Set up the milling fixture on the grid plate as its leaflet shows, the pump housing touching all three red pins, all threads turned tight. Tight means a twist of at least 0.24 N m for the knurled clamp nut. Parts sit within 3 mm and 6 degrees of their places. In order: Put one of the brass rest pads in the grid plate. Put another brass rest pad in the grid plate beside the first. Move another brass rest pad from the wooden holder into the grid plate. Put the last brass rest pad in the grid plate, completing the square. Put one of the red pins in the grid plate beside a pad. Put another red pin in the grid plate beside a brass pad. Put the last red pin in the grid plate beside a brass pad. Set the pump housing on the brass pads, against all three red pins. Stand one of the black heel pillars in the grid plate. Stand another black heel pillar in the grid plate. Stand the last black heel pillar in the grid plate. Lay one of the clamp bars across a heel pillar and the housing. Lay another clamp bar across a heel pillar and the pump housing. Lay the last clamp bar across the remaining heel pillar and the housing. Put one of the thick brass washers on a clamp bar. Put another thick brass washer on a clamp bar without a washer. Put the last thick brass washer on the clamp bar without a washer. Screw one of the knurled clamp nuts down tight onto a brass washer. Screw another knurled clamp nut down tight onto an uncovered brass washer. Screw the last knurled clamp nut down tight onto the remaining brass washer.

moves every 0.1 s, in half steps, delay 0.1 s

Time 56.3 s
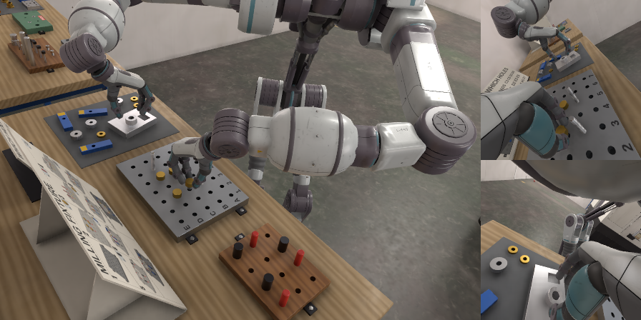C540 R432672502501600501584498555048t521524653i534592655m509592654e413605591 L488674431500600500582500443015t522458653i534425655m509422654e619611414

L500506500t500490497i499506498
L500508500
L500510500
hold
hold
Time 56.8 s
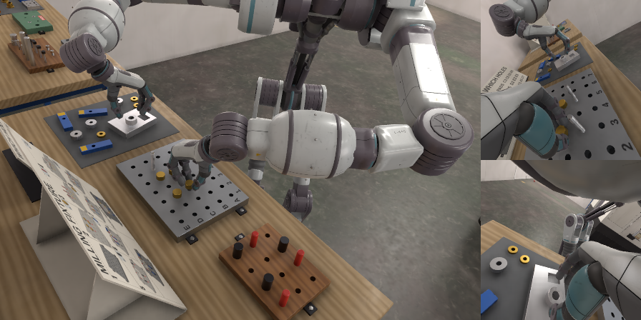C540 R432672502501600501584498555048t521524653i534592655m509592654e413605591 L488676432501600501582500443015t521459653i534425654m509422654e618612414

hold
L500506500
L500510500
L500512500
L499508498t500492498i499504499m500503499
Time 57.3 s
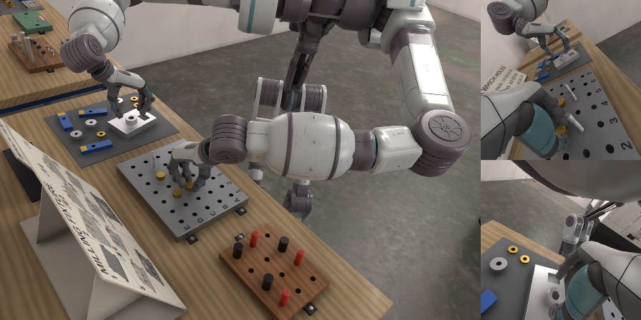C540 R432672502501600501584498555048t521524653i534592655m509592654e413605591 L488678432501600501582500443015t521459653i534425654m509422654e618613414

L500506500t500497500i500501500m500501500
L500502500t500501500i500499500m500499500
hold
Li500499500m500499500
Lt500501500i500499500m500499500
Lt500503500i500497500m500497500
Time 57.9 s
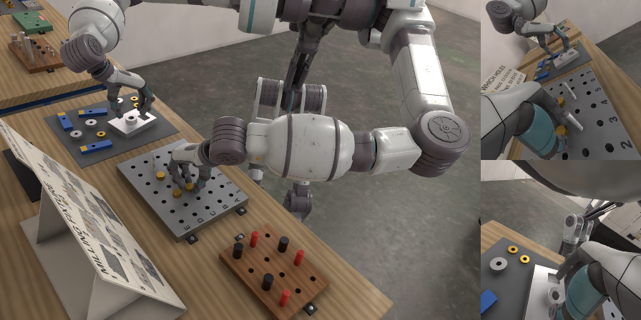C540 R432672502501600501584498555048t521524653i534592655m509592654e413605591 L488679432501600501582500443018t521460653i534423654m509421654e618614414

Lt500507500i500494500m500495500
Lt500508500
Lt500507500m500498500
L500496500t500501500i500502500m500502500e501490497
L502478499500494500500i500501500m500500501
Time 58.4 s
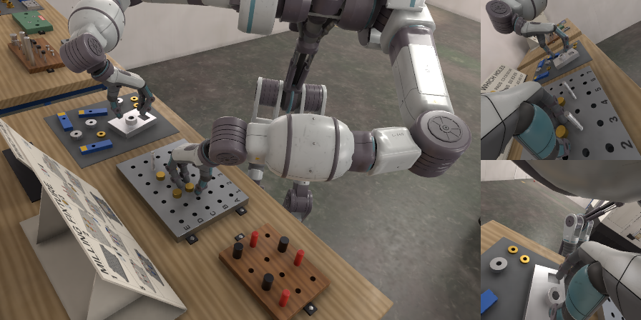C540 R432672502501600501584498555048t521524653i534592655m509592654e413605591 L488679432501600501582500443030t521467653i534418655m509416654e618614414

L505454496500488500500t501494500i500502500m500501500
L523438484500480500500t501490498i499503499m500503499
L545434469501472502500t500498500i500501500m500503500e565454491
L566446452501468502500t499500500i500501500m500502500e587456496
L578464445501468502500t500498500i500502500m500502500e595468503
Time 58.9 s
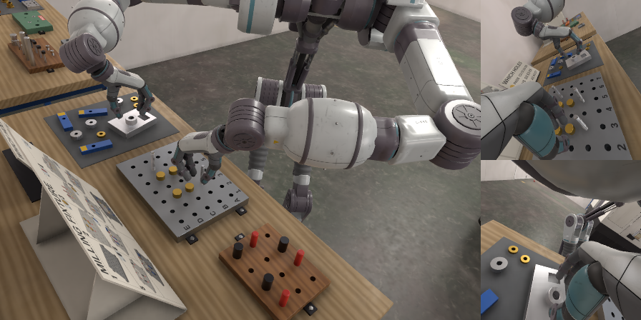C540 R431672502501600501584498555048t521524653i534592655m509592654e413606591 L492667428500600500590500456020t522460652i533421654m509419654e626605412

L582478440501470502500t500502501i500499500m500501500e596478511
L583486437500470500500i500499500
L585494437500468500500
L586500438500468500500
L586500438500468500500e586488525
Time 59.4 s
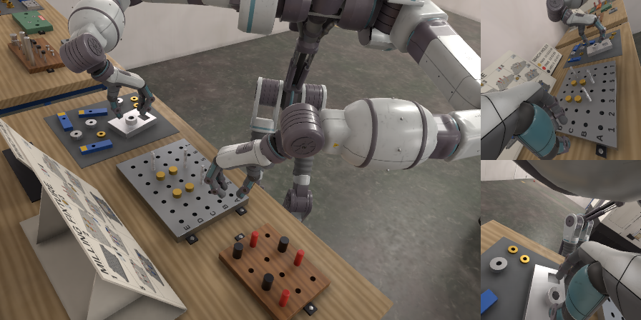C540 R432672502501600501584498555048t521524653i534592655m509592654e413605591 L514661412499600500599501484022t521463653i534420654m509421654e652599415

L585502437500468500500e579486526
L583502437500468500500e575490530
L584504439500470500500e571492532
L584508439498470501500e568494534
L582518440500468500500e563502534
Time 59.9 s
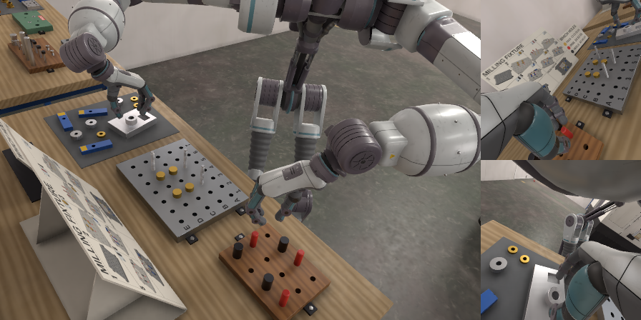C540 R432672502501600501584498555048t521524653i534592655m509592654e413605591 L539661393498600500599502517023t521463653i534420654m509421654e673597423

L577526443498468501500e553508532
L569542449498468501500e543516530
L544554467500472500500
L521556483499478498500
L506552495497488499500
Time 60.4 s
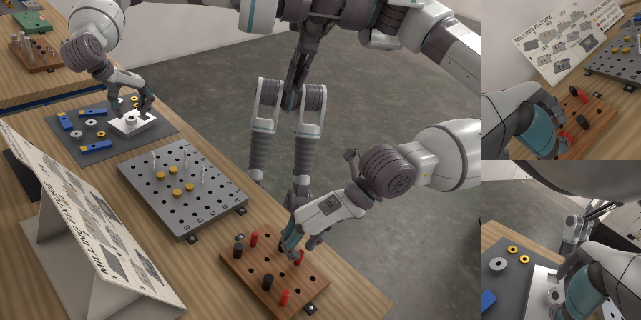C540 R432672502501600501584498555048t521524653i534592655m509592654e413605591 L556671381497600499590503544023t521463653i534420654m509421654e686600431

L500536500
L499518503
hold
hold
Lt500498500i500501500m500501500
Lt500494500i500504500m500505500
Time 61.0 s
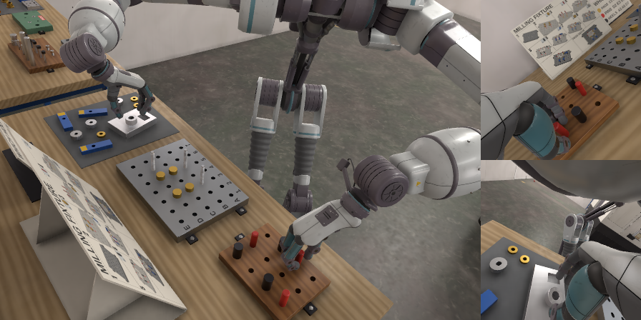C540 R432672502501600501584498555048t521524653i534592655m509592654e413605591 L556678381498600498588503547023t521463653i534420654m509421654e686605432

hold
Lt500495500i500504500m500505500
Lt500495500i500504500m500505500
Lt500495500i500504500m500505500
Lt500498500i500504500m500505500
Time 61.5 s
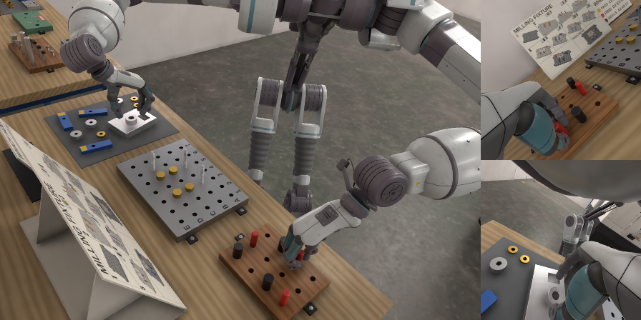C540 R432672502501600501584498555048t521524653i534592655m509592654e413605591 L556678381498600498588503547010t522457654i534425654m509427655e686605432

Lt500500499i500505500m500500499
Lt500495499i500501500m500502499
Lt500490497i499501499m500503498
Lt501489497i499501499m500504499
Li499503498
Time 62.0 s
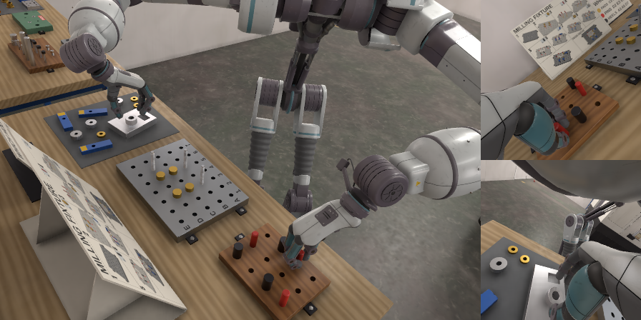C540 R432672502501600501584498555048t521524653i534592655m509592654e413605591 L556678381498600498588503546007t522455654i534428655m509429655e686605432

Lm499505498
Li499504499
hold
L500496500
L500478500
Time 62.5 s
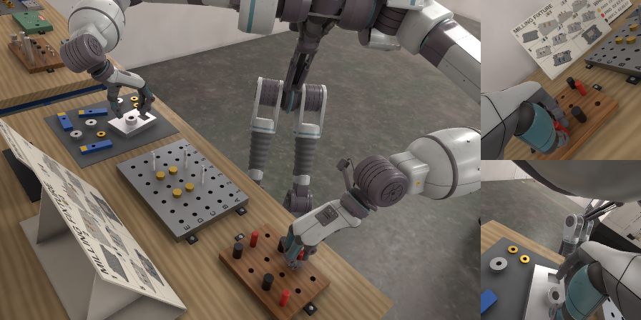C540 R432672502501600501584498555048t521524653i534592655m509592654e413605591 L556678381498600498588503547005t522454653i533427655m508429654e686605432

L496456502500502500500
L480432510500506500500e493460486
L461420521500508500500
L436430533500510500500t500491497i499506498m500505498
L417452545502512499500t500490497m500506498
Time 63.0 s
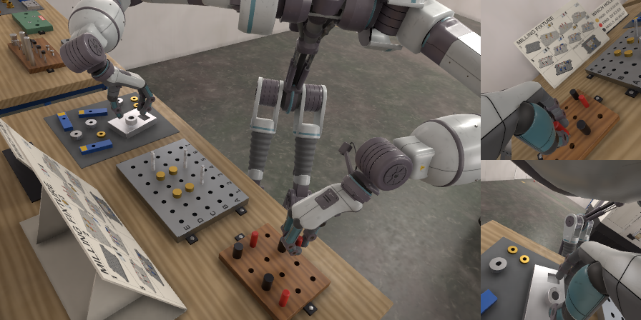C540 R432672502501600501584498555048t521524653i534592655m509592654e413606591 L552665383497600498590504543005t522454653i533427655m508429654e685598429

L405472551502512499500t500489497e434488461
L401482552501512502500i499506498e426494462
L401492552501514502500e423504464
L402500554501516502500e420510468
L402504554499516503500e414512470
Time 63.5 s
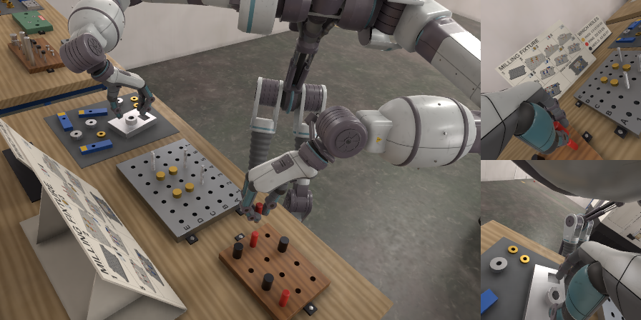C540 R432672502501600501584498555048t521524653i534592655m509592654e413605591 L527657396497600499594503533005t522453653i533427655m508430655e667596420

L401504552499514503500e414512473
L402510554501514502500e411514477
L402508554498516501500
L404508553498516501500
L402510554501514502500
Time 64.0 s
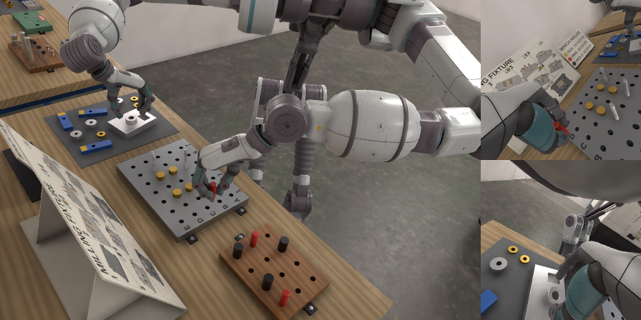C540 R432672502501600501584498555048t521524653i534592655m509592654e413605591 L501659411496600499598504519004t522453653i534427655m508430655e643599413

L401508552499514503500e405512493
L402510554499514503500e403508496
L403512552499514503500e403510502
L406518550501512502500e406518508
L419526544499512503500e419534512
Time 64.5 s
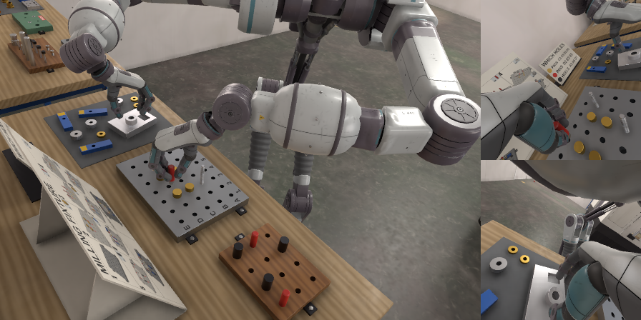C540 R432672502501600501584498555048t521524653i534592655m509592654e413605591 L477662424496600500600504507004t522453653i534427655m508430655e616602412

L435536536499510503500e437564522
L461538521499508503500e463562520
L482536509499506503500
L497524504
hold
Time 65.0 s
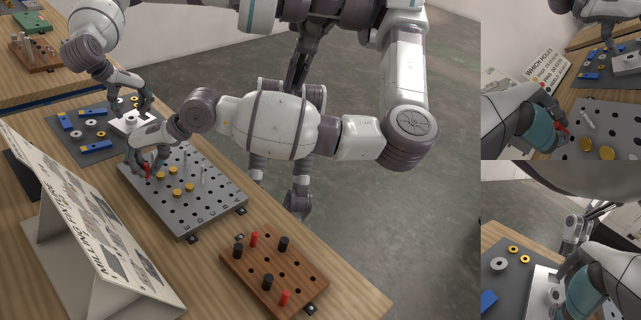C540 R431672502501600501584498555048t521524653i534592655m509592654e413606591 L460671433495600500600505497004t522453653i534427655m508430655e601614416

hold
L500500500
hold
L501504497503500501500
L501506497504500500500
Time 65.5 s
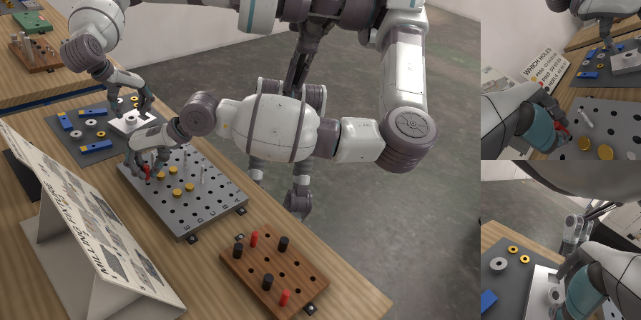C540 R432672502501600501584498555048t521524653i534592655m509592654e413606591 L460672433494600500600506496004t522453653i534427655m508430655e601615416

L502506499
L500506500
L500510500
L498510501
L500506500
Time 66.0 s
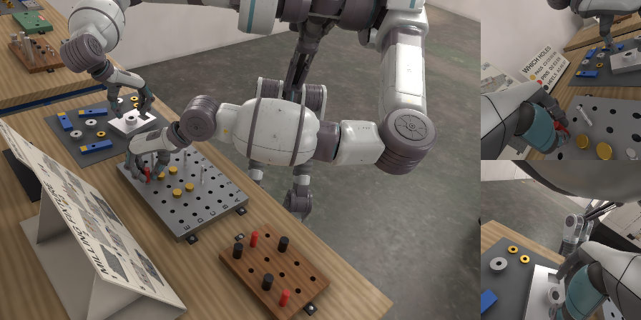C540 R432672502501600501584498555048t521524653i534592655m509592654e413606591 L460674433494600502600506496004t521453653i534427655m508430655e602616417

hold
hold
hold
L500504500
L500510500
L500512500e501516506
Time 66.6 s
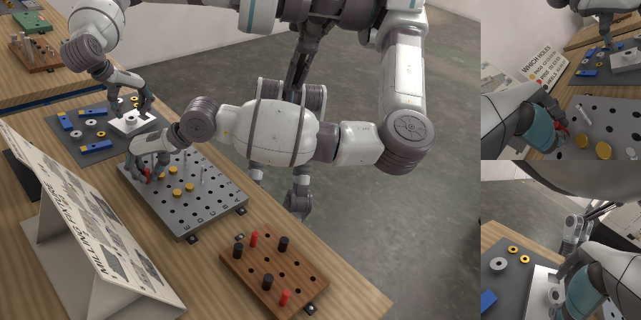C540 R432672502501600501584498555048t521524653i534592655m509592654e413606591 L460675433494600502600506496004t521453653i534427655m508430655e602617417

L500508500t500492498i499505498m500504498e502524508
L500504500t500497499i500502499m500501499
Lt500501500i500499500m500499500
hold
Lt500501500i500499500m500499500
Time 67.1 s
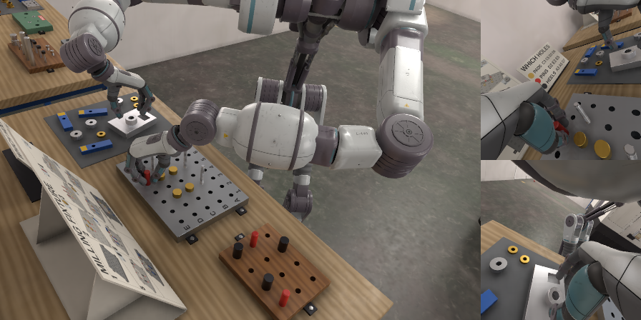C540 R432672502501600501584498555048t521524653i534592655m509592654e413606591 L460677433494600502600506496006t521454653i534427654m508429655e602620418

L500502500t500501500i500499500m500498500
Lt500503500i500497500m500496500
Lt500508500i499493500m500492500
Lt500507500
Li500497500
Lt500501500i500501500m501499500
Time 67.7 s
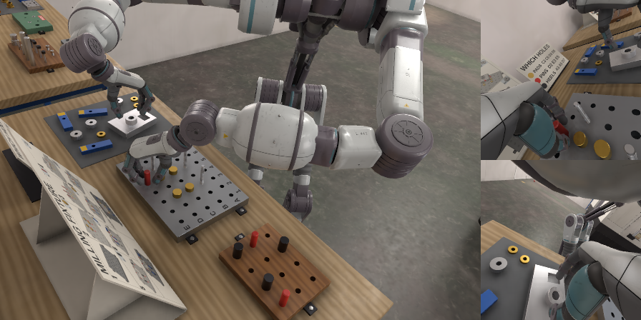C540 R432672502501600501584498555048t521524653i534592655m509592654e413606591 L460677433494600502600506496021t521462654i533420655m508422654e602621418

hold
L500496500i500502500
L500476500
L500452500t500501500i501500500
L505426496500496500500i500499500
L511410490500490500500i500499500e512452483
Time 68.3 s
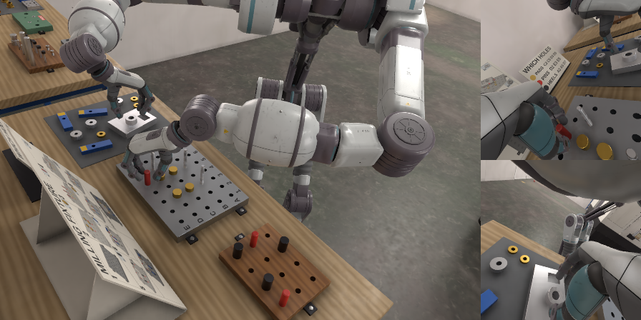C540 R432672502501600501584498555048t521524653i534592655m509592654e413606591 L460672433494600502600506496022t521463654i534421655m509421655e602618417

L530410474500484500500e529448482
L547420459502480499500e547454482
L562438445502476499500e560464486
L570456437499474498500e568472489
L574470433499472498500e573480494
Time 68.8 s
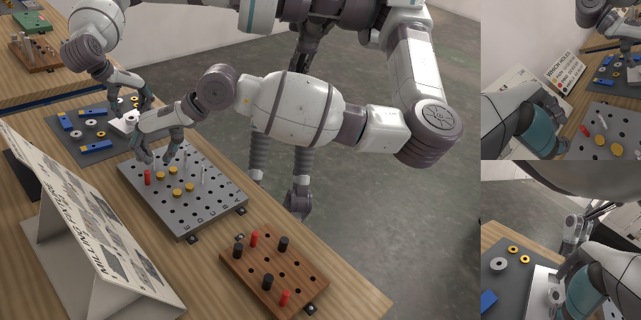C540 R432672502501600501584498555048t521524653i534592655m509592654e413606591 L469651425494600501599506512023t521464654i534420655m509421655e611607413

L577480429499472498500e573486496
L578484427499470498500e573486500
L577492429501468497500e571490504
L577494429499468498500e567492505
L579500428499468498500e563498507
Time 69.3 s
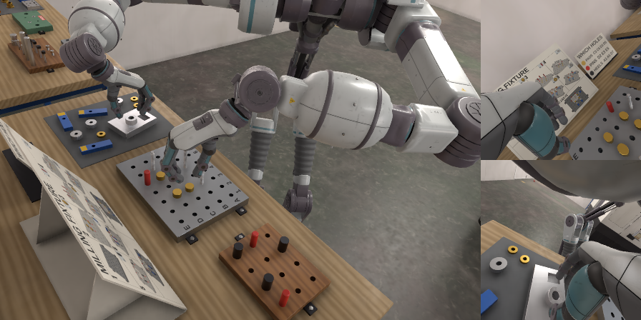C540 R432672502501600501584498555048t521524653i534592655m509592654e413605591 L490645406494600499592505539023t521464654i534420655m509421655e631603412

L579502428499468498500e562498510
L579506428501468497500e556498511
L579510428501466497500e554498511
L580512430499466498500
L577512429499468498500
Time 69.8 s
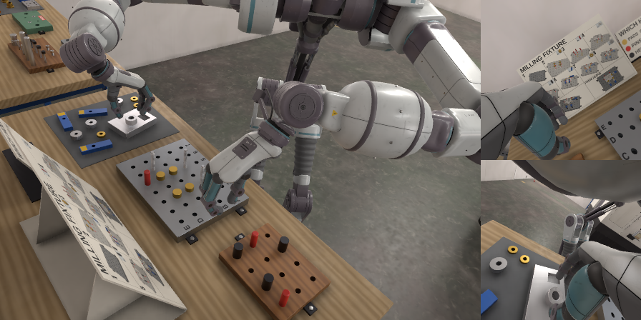C540 R432672502501600501584498555048t521524653i534592655m509592654e413605591 L511646386496600498576504565023t521464654i534420655m509421655e648603415

L575518430499468498500
L575524430499470498500e539504512
L576532432498470496500e536506514
L571542435499472498500e529514515
L566552439499474498500e525522515
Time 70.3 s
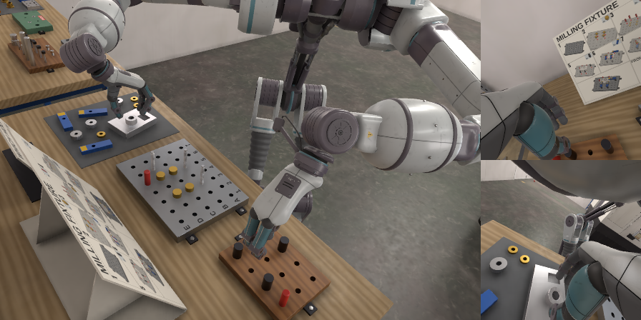C540 R432672502501600501584498555048t521524653i534592655m509592654e413606591 L532651367498600497554504584023t521464654i534420655m509421655e659605418

L556570451499476498500e515532513
L542578462499476498500e506536513
L523578478499480498500e496538511
L508568489499486498500e490536507
L500554500e492528506
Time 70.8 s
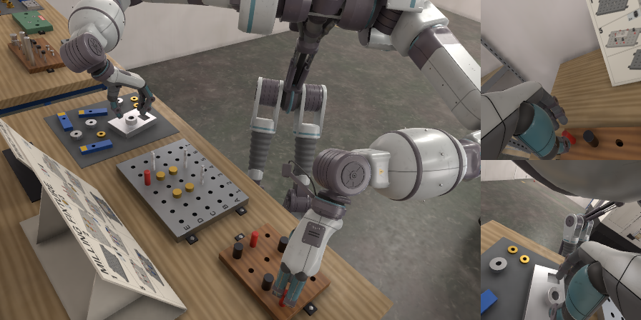C540 R432672502501600501584498555048t521524653i534592655m509592654e413605591 L545669355500600497534503594023t521464654i534420655m509421655e663613422

L498538501e495520504
L500518500e499510503
Le500504500
hold
Lt500497500i500502500m500502500
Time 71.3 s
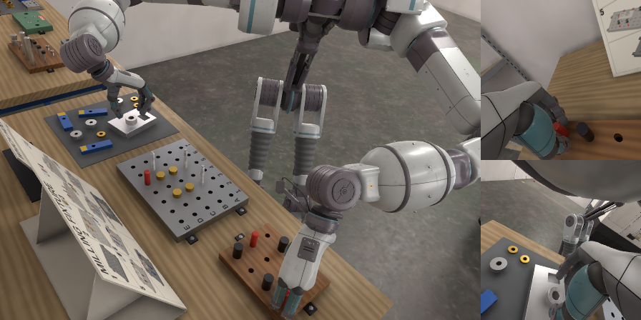C540 R432672502501600501584498555048t521524653i534592655m509592654e413606591 L545678355500600497531503595023t521464654i534420655m509421655e662617423

Lt500494500i500505500m500505500
Lt500494500i500505500m500505500
Lt500494500i500505500m500505500
Lt500495500i500505500m500505500
Lt500494500i500505500m500505500
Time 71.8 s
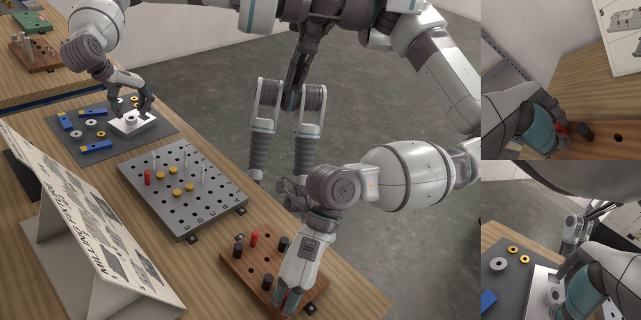C540 R432672502501600501584498555048t521524653i534592655m509592654e413606591 L545678355500600497532503595010t521457654i534426655m509427655e662617423

Lt500500499i500501500m500506500
Lt500496498i500502499m499501499
Lt501491497i499504498m499502498
Lt501488497i499505498m499502498
Lt501490498
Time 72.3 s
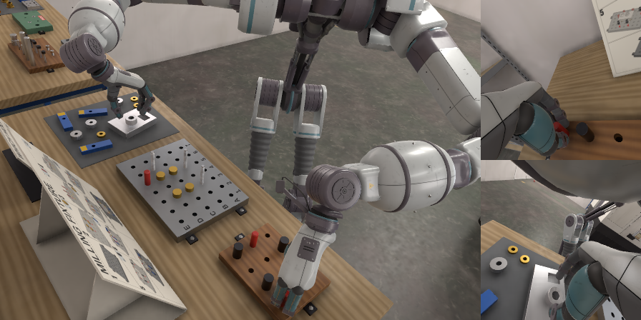C540 R432672502501600501584498555048t521524653i534592655m509592654e413606591 L545678355500600497532503595006t521455653i534428655m509430654e662617423

Lm500503499
hold
Li499506498
hold
L500496500t502491497m500503498
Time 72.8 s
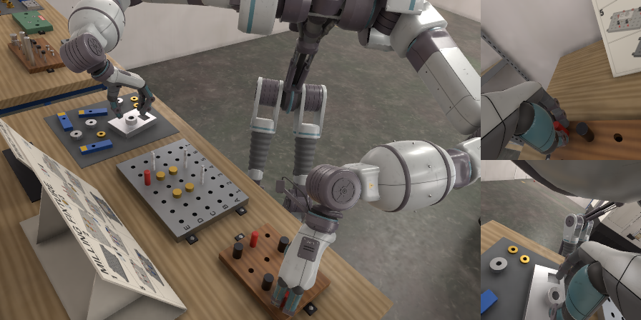C540 R432672502501600501584498555048t521524653i534592655m509592654e413606591 L545678355500600497532503595005t521454653i534428655m509430654e662617423

L500478500
L496456502500498500500
L485434514500496500500t502490497i498507498m500503499e492470488
L466422530498496501500m500504499e481466483
L443430548498494501500t502489497i498508498e464474480
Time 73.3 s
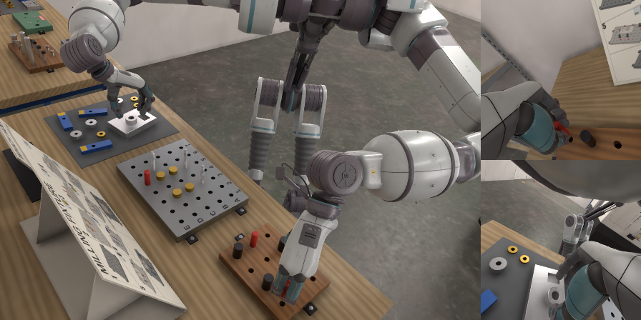C540 R432672502501600501584498555048t521524653i534592655m509592654e413606591 L543667357500600496530504595004t521454653i534428655m509430654e662614422

L428452562500494500500e445488478
L419472571500494500500e434498479
L416484574500494500500e426504480
L414494575499492498500e418508482
L414500575499492498500e412512487
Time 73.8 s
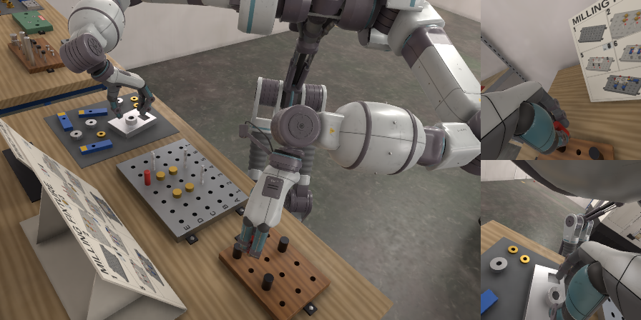C540 R432672502501600501584498555048t521524653i534592655m509592654e413605591 L523657374499600495524505597004t521454653i534428655m509431654e648611417

L414504575498494501500e409514491
L416508574498494501500e409516495
L417512576499492498500e402518499
L416510574499492498500e399516502
L414510575498492501500e399516507
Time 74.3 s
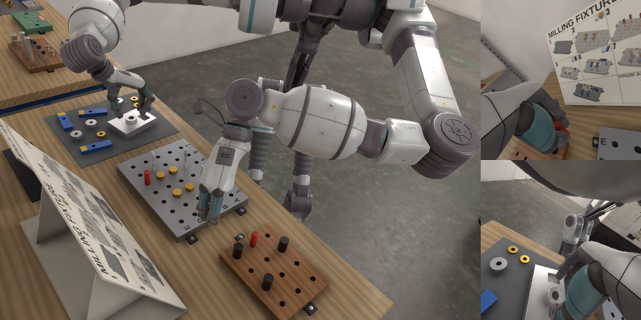C540 R432672502501600501584498555048t521524653i534592655m509592654e413605591 L503659392500600494518506598004t521454653i534428655m509431654e623615415

L416512574498492501500e398516514
L416514574498494501500e398516518
L419520571500494500500e400518524
L430530563499494498500e413522527
L444532549497496499500e431520527
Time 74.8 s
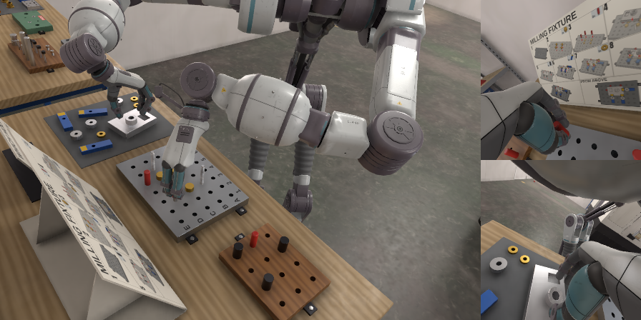C540 R432672502501600501584498555048t521524653i534592655m509592654e413605591 L479664414500600493510507599004t521454653i534428655m509431654e596620419

L467540532498496501500e459522520
L485538514
L496524502
hold
hold
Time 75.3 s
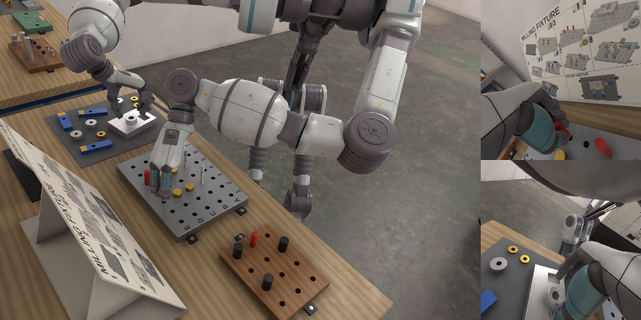C540 R432672502501600501584498555048t521524653i534592655m509592654e413605591 L472672419500600491508509599004t521454653i534428655m509431654e586625424

hold
L501502502499498503500
L502504504499498507500
L501506502
L502506499499500503500
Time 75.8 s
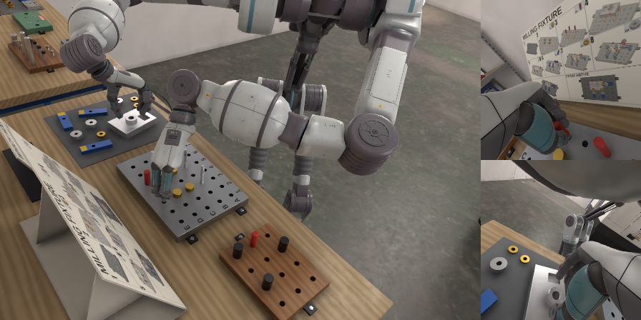C540 R432672502501600501584498555048t521524653i534592655m509592654e413605591 L472673420497600491507509599004t521454653i534428655m509431654e587626424

L500510500t503489497i498509497m500503499
L500510500
L500506500
hold
hold
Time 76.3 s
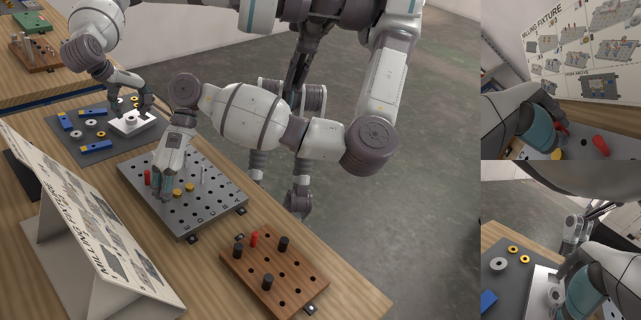C540 R432672502501600501584498555048t521524653i534592655m509592654e413605591 L472675420497600491507510599004t521454653i534428655m509431654e588627424

hold
L500504500
L500510500
L500512500
L500508500t502492498i498507498m500502499
